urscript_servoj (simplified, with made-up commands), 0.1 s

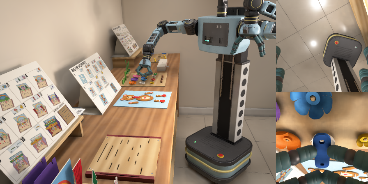R joints 62 90 -86 117 -104 36 83, 460 -347 834, 48 24 -85, -58 81 -10, 10, tips 19 -13 109, 19 13 109, -19 7 108, -19 -7 108. L joints 116 86 -86 121 -72 114 -37, 342 355 1086, 0 0 -100, 24 -97 0, 112, tips 19 66 131, 19 -66 131, -19 -66 131, -19 66 131. Torso joints 661. Base. Camera 1393 928 1343, -53 -77 -37, -81 59 -7
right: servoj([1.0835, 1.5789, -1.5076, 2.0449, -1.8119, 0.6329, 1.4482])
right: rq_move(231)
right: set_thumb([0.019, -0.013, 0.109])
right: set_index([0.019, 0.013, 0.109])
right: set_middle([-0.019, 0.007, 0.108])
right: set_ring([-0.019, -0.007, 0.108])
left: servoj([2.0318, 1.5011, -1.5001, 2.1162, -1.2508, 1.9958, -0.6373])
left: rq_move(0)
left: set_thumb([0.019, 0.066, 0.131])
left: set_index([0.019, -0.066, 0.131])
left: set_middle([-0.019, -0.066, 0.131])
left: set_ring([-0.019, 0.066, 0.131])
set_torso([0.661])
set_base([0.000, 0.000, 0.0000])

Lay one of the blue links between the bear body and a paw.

right: servoj([1.1164, 1.5122, -1.4708, 2.0387, -1.8348, 0.7374, 1.5231])
right: rq_move(255)
right: set_thumb([0.019, -0.011, 0.108])
right: set_index([0.019, 0.010, 0.107])
right: set_middle([-0.019, 0.005, 0.107])
right: set_ring([-0.019, -0.005, 0.107])
left: servoj([2.0313, 1.5006, -1.5006, 2.1152, -1.2515, 1.9954, -0.6381])
